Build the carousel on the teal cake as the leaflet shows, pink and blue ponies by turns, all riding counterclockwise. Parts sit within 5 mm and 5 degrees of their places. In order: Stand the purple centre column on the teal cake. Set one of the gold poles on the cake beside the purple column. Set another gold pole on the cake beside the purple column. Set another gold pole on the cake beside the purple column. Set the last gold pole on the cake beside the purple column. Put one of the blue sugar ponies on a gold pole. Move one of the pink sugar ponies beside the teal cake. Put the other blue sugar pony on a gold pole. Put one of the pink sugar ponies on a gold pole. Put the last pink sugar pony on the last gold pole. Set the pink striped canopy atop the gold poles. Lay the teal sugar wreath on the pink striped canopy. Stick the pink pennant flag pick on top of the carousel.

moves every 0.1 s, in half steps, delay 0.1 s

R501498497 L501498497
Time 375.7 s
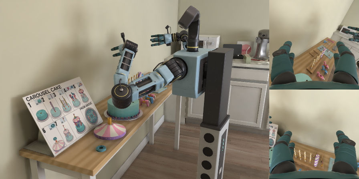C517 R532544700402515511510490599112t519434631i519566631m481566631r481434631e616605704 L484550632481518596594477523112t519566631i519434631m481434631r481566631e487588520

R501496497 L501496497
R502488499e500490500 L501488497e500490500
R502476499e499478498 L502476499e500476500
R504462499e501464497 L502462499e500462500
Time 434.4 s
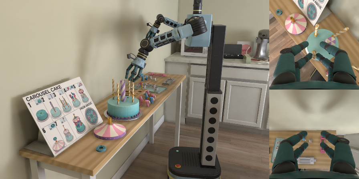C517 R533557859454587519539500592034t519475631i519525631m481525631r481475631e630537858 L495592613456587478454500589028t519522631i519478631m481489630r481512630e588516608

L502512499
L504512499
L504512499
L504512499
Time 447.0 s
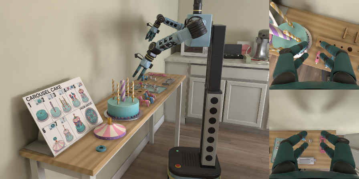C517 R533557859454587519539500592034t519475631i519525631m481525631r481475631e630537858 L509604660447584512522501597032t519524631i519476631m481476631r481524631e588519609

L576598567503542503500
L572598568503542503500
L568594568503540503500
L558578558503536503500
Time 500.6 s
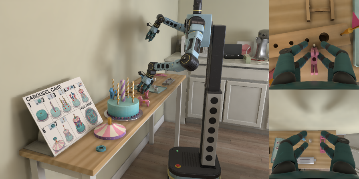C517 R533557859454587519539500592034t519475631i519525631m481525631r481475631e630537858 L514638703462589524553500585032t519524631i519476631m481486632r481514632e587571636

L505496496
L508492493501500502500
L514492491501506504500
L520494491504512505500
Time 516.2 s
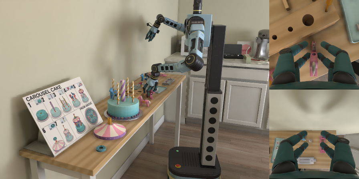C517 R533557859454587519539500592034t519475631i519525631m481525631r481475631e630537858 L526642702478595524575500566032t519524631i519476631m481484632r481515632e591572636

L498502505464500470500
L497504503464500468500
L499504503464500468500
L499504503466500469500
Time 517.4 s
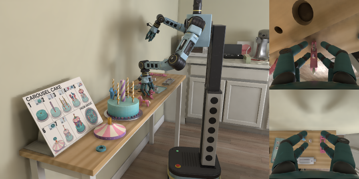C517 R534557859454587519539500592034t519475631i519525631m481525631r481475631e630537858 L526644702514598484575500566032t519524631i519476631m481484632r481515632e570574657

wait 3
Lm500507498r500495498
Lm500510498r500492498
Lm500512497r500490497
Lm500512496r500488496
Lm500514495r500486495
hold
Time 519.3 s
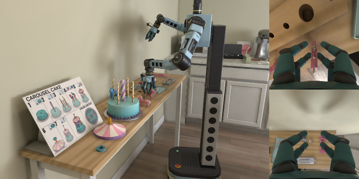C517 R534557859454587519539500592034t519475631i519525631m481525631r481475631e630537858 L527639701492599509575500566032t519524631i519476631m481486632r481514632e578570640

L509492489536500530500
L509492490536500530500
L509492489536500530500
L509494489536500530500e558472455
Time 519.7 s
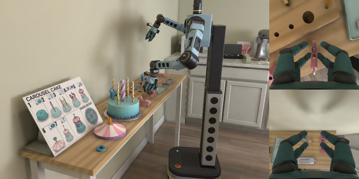C517 R534557859454587519539500592034t519475631i519525631m481525631r481475631e630537858 L528638700477594526575500566032t519524631i519476631m481486632r481514632e587565629

L511496488536500530500e559474461
L511498488536500530500
L511500488534500531500
L509502489534500531500
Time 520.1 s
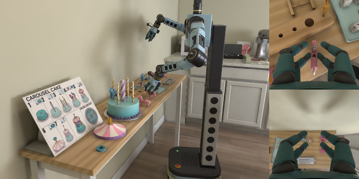C517 R534557859454587519539500592034t519475631i519525631m481525631r481475631e630537858 L529637699459579546575500566032t519524631i519476631m481486632r481514632e597561623

L509504489533500529500
L509504489530500526500e532494493
L508504491524500519500e525500498
L506502494513500513500
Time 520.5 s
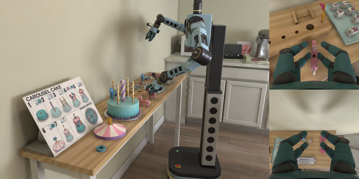C517 R534557859454587519539500592034t519475631i519525631m481525631r481475631e630537858 L530638698449563558575500566032t519524631i519476631m481486632r481514632e602559621

L503500497506500506500
hold
hold
hold
L503502497
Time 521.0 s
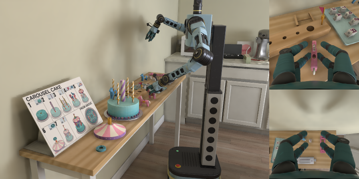C517 R533557859454587519539500592034t519475631i519525631m481525631r481475631e630537858 L530638698448562559575500566032t519524631i519476631m481486632r481514632e603559621

L505506496
L507508496
L507508496
hold
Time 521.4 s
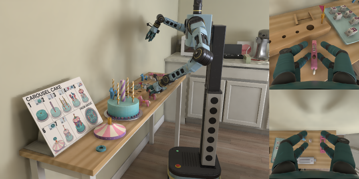C517 R534557859454587519539500592034t519475631i519525631m481525631r481475631e630537858 L530639697448561559575500566032t519524631i519476631m481486632r481514632e603559621

hold
hold
Lm500494500r500507500
Lm500492500r500508500
Lm500493499r500507499
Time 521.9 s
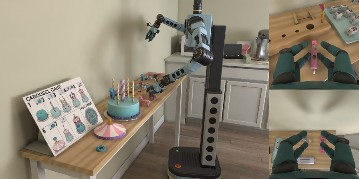C517 R533557859454587519539500592034t519475631i519525631m481525631r481475631e630537858 L531639697448562559575500566032t519524631i519476631m481483632r481518632e603559621

Lm500493499r500506499
Lm500498500r500502500
Lr500501500
Lm500501500r500499500
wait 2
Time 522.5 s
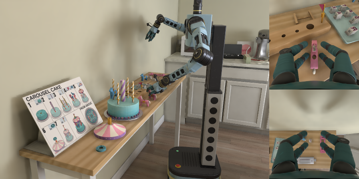C517 R533557859454587519539500592034t519475631i519525631m481525631r481475631e630537858 L531639697448562559575500566032t519524631i519476631m481479631r481522631e603559621

L503506497492500494500e506508506
L505514496483500487500
L506520494476500481500
L508520493473500477500
L508518493475500477500
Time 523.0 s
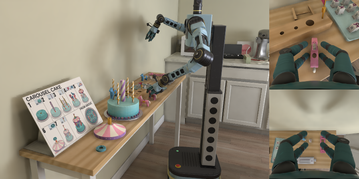C517 R534557859454587519539500592034t519475631i519525631m481525631r481475631e630537858 L531643696455573551575500566032t519524631i519476631m481479631r481522631e603562623

L506516494478500480500
L502510495485500488500
L503506497
hold
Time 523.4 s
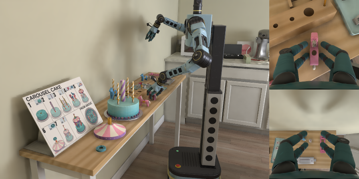C517 R533557859454587519539500592034t519475631i519525631m481525631r481475631e630537858 L532645695461581544575500566032t519524631i519476631m481479631r481522631e602564625

hold
hold
Lt500495500i500505500m500506500r500495500
hold
Lt500495500i500505500m500506500r500495500
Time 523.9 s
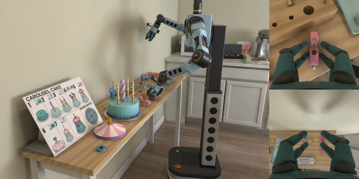C517 R534557859454587519539500592034t519475631i519525631m481525631r481475631e630537858 L532645695462581543575500566028t519522631i519478631m481481631r481520631e602564625

Lt500495500i500505500r500496500
Lt500495500i500505500
Lt500498500i500503499m500504499r500496499
Li500503499m500504499
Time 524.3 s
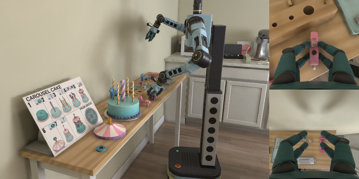C517 R534557859454587519539500592034t519475631i519525631m481525631r481475631e630537858 L532645695462581544575500566018t519517631i519483631m481486631r481515631e602564625

Lt500498499i500504499m500505499r500496499
hold
hold
L502494499m500501500
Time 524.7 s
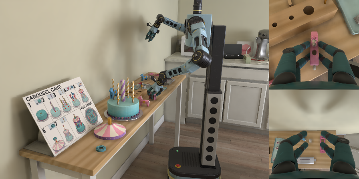C517 R533557859454587519539500592034t519475631i519525631m481525631r481475631e630537858 L532645695462581544575500566017t519517631i519484631m481490631r481512630e602564625

L502490499
L502480499500498500500
L502472499500494500500
L499458498500488500500
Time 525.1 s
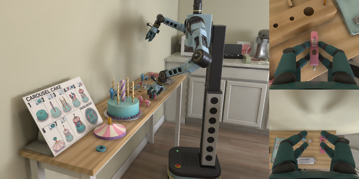C517 R534557859454587519539500592034t519475631i519525631m481525631r481475631e630537858 L532643695461581543575500566016t519516631i519484631m481490631r481511630e603563624

L497446497500482500500
L485436494500478500500e523498500
L471432491500476500500
L454428484500472500500
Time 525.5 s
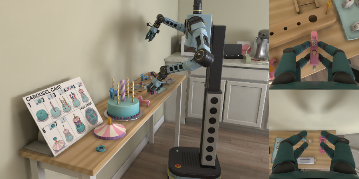C517 R534557859454587519539500592034t519475631i519525631m481525631r481475631e630537858 L531634694457582539567500574016t519516631i519484631m481490631r481511630e606562624

L439422476500470500500
L433420466501472502500
L432418456501474502500
L438418443501480502500
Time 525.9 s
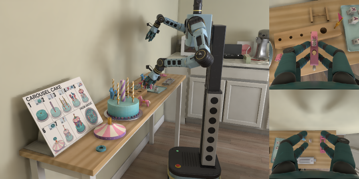C517 R533557859454587519539500592034t519475631i519525631m481525631r481475631e630537858 L520620690451582531554500584016t519516631i519484631m481490631r481511630e603561623

L443418431500486500500
L448418423500492500500e476446462
L451420418500494500500
L452420415500494500500
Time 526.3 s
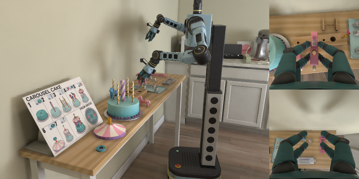C517 R533557859454587519539500592034t519475631i519525631m481525631r481475631e630537858 L509605676449582527547500588016t519516631i519484631m481490631r481511630e599553617

L452420415500492500500
L451420418498492501500
L450420416499492503500
L451428413499494503500
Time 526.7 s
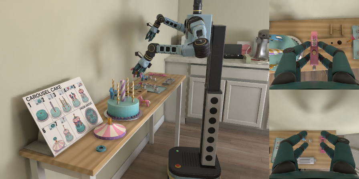C517 R533557859454587519539500592034t519475631i519525631m481525631r481475631e630537858 L501593663448582525543500590016t519516631i519484631m481490631r481511630e597543612

L452442409500494500500
L454468408500494500500
L455490412
L463510424e486500503
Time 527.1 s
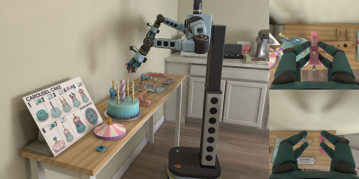C517 R534557859454587519539500592034t519475631i519525631m481525631r481475631e630537858 L492584646447582524540499592016t519516631i519484631m481490631r481511630e595539611

L473516439e486500503
L485512463
L496506482
hold
